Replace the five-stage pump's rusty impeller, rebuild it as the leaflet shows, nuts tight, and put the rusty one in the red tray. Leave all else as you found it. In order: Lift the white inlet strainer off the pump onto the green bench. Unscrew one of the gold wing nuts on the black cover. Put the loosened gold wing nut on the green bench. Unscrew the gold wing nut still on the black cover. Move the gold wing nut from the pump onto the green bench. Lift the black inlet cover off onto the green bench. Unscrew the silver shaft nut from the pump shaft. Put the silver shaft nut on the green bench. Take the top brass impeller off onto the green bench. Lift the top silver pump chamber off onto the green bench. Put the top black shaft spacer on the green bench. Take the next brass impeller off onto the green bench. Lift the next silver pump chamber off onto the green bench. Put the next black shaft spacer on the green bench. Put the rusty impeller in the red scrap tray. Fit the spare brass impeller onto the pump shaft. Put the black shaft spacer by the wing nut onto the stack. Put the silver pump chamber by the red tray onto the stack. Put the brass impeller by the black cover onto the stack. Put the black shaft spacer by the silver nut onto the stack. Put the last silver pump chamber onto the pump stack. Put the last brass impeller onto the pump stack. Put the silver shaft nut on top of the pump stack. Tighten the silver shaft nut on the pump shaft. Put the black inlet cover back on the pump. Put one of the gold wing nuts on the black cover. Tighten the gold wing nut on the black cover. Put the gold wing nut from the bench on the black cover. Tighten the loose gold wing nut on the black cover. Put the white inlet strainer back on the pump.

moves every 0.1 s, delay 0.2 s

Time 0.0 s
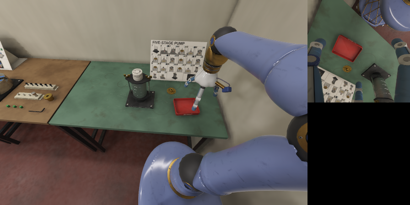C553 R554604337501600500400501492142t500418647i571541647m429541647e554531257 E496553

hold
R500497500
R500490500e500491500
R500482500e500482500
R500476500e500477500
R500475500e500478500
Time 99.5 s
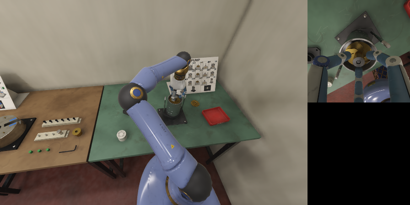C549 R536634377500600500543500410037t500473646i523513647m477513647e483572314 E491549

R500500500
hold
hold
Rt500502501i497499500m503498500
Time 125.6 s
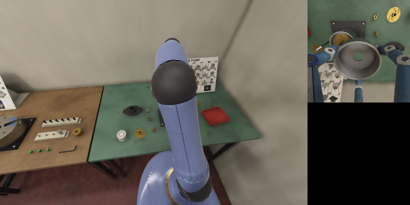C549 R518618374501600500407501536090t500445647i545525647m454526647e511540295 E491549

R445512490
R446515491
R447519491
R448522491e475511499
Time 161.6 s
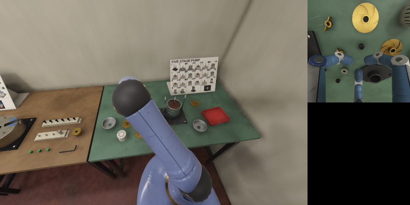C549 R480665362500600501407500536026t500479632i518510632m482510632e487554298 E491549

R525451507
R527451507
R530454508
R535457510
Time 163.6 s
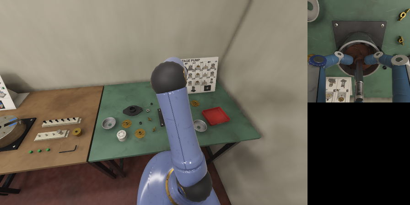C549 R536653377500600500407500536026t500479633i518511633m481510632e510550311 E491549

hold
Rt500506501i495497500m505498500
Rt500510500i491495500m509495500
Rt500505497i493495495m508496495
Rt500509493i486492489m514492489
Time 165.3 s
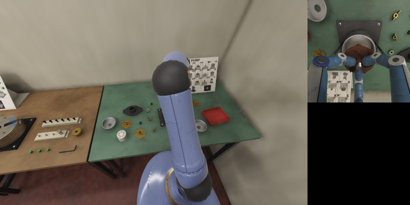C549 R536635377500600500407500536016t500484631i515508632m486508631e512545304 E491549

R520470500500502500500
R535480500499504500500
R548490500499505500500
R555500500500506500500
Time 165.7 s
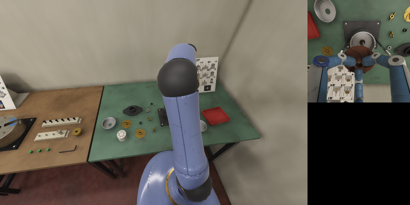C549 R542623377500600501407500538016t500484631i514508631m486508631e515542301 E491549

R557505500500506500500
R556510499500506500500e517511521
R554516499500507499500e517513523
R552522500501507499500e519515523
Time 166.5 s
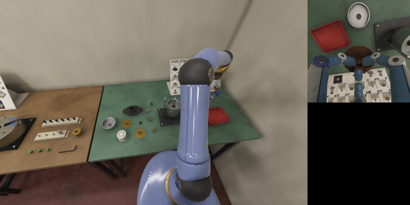C549 R585634376500600500416500554016t500484631i514508631m485508631e530551317 E491549

R542538500501506499500
R541538500501507499500e525527520
R540537499501507499500e527529518
R535534500501505499500e526527514
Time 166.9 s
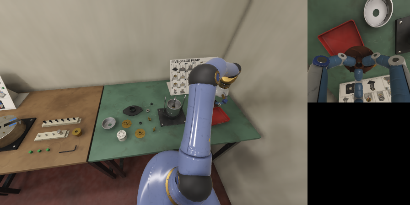C549 R605652376500600500422500562016t500484631i514508631m485508631e544564329 E491549

R528526500501504500500
R517516500
R507507500501501499500
hold
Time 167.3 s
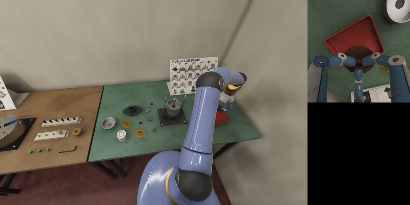C549 R617662376499600500426500567016t500484631i514508631m485508631e553572333 E491549

hold
hold
R500513502500502500500
R499528503500503500500
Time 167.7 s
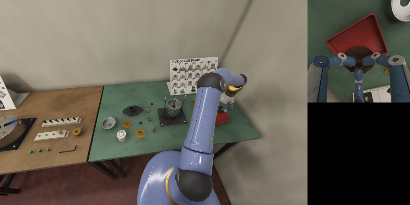C549 R618663376500600500426500567016t500484631i514508631m485508631e554573333 E491549

R499541503500503500500
R499545501500502500500
R499538500e503521509
R500526499
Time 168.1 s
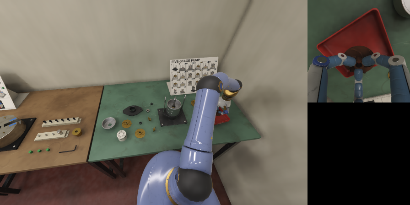C549 R617676377500600500428500570016t500485631i514508631m485508631e555578335 E491549

R500513500
hold
hold
hold
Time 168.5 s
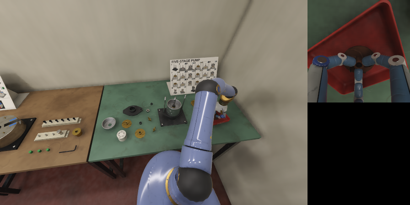C549 R618686377500600500428500570016t500485631i515508631m485508631e557585338 E491549

R499501500t500507495i489495493m510495493
Rt500501500i499500500m501500500
Rt500499500i501500500m499500500
R500501500t500498500i502501500m499501500
Rt500497500i502501500m499501500
R500499500t500497500i502501500m498501500
R500489500t500494500i506504500m495504500
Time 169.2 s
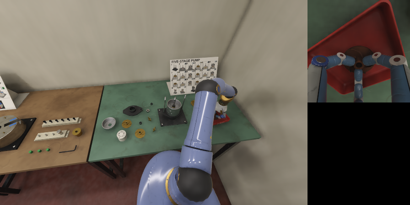C549 R618686377500600500428500570020t500483632i516509632m484509632e557585338 E491549

R499477501i505503501
R496466505500499500500t500496501m497502501
R491463510499497500500
R482469520499493500500
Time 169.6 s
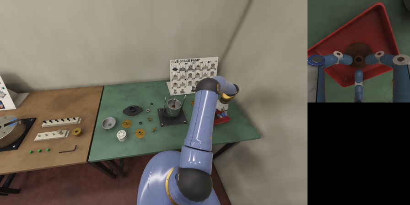C549 R617678378500600501428500569032t500476632i521512632m479512632e555580337 E491549

R474479529500490500500e485498503
R470487535500488500500e485506506
R468493537500487500500e488510508
R467495538500487501500e492513508
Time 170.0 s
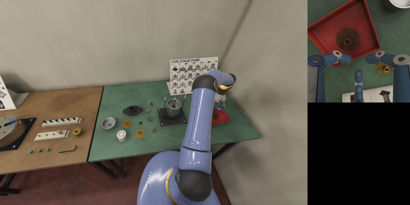C549 R609668387501600500421500561033t500475633i522512633m479512633e551578336 E491549

R467496537500487501500e493515508
R468499535500487500500
R471504532501489500500
R480511523501492501500
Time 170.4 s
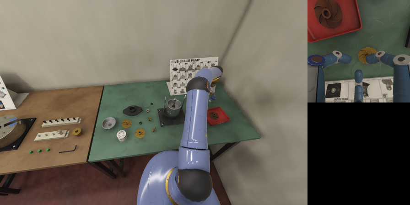C549 R595666402500600499411501545033t500475633i522512633m479512633e547583340 E491549

R489514513501496501500
R496510505501498500500
R499504501
hold
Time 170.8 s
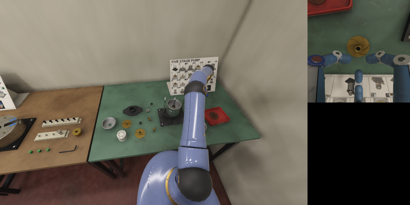C549 R588671411500600500407500536033t500475633i522512633m479512633e546591343 E491549

hold
R501509498
R502520497
R502529497
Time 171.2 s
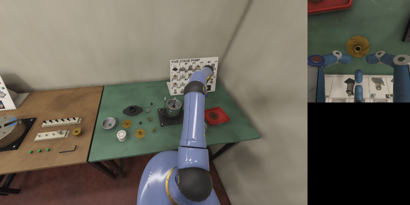C549 R588672411500600500407500536033t500475633i522512633m479512633e546591343 E491549

R502533497
R501528498
R500521499
R500510500
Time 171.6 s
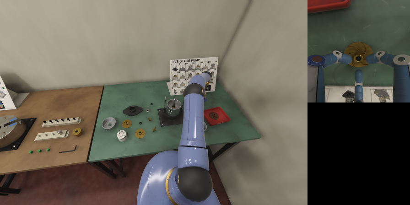C549 R589684409500600500407500536033t500475633i522512633m479512633e547595344 E491549

R500504500
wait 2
Rt500506500i495498500m505497500
Rt500512500i491495500m509495500
Rt500512500i490495500m510494500
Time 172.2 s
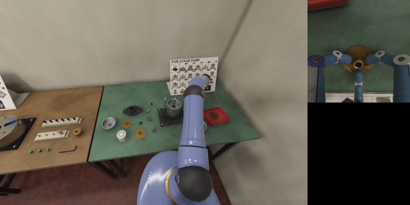C549 R589687410500600500407500536032t500476632i521512632m479512632e547598344 E491549

Rt500501500i498499500m501499500
Rt500501496i495497495m506496494
Rt500507492i487493488m514492487
Rt500512490i483490485m518490484
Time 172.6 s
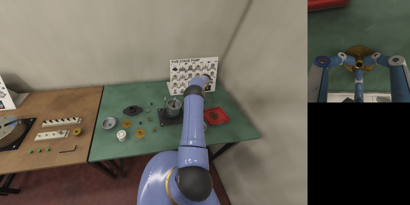C549 R589687410500600501407500536018t500484633i515509633m485509633e547598344 E491549

Rt500512492i484491487m517490486
Ri484491488m517490487
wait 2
R500488500
R500475500
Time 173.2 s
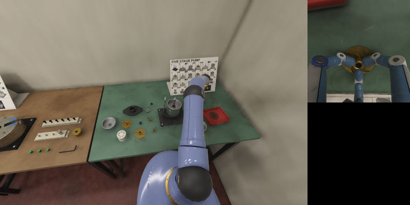C549 R589688410500600500407500536017t500483630i514508630m486508631e547598344 E491549

R499461499e495481497
R497453498
R492448496
R487448492
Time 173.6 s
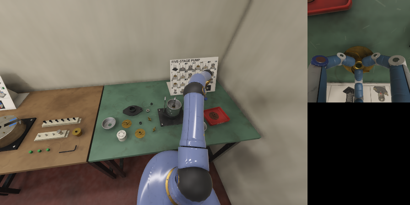C549 R588676409500600501407500536017t500483631i514508630m486508631e546593343 E491549

R482449489
R480451488
R479451487e481470485
R478451486e481471484
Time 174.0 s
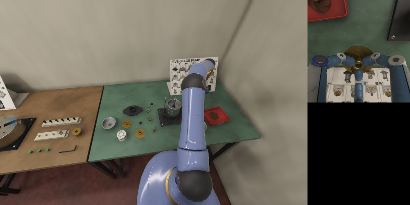C549 R583655406500600501407500536017t500483631i514508630m486508631e540578338 E491549

R475453485e481471481
R472456483e481472479
R468461480i484491487m516489486e479472476
R464467477e478472473
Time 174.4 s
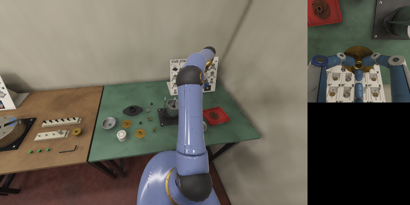C549 R573635400501600501407500536017t500483631i514508630m486508631e532565331 E491549

R460476475499500501500e476473470
R456484473
R454492472
R454498472
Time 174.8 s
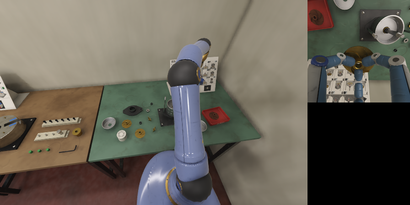C549 R558623390500600501407500536017t500483631i514508630m486508631e523553319 E491549

R460505475
R467512479
R479519487
R489521493
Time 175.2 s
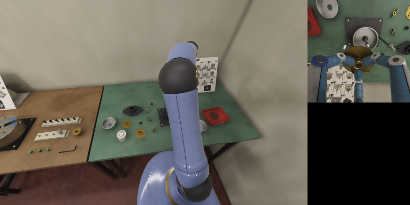C549 R539625379500600501407500536017t500483631i514508630m486508631e514543303 E491549

R496513498
R500504499
hold
hold
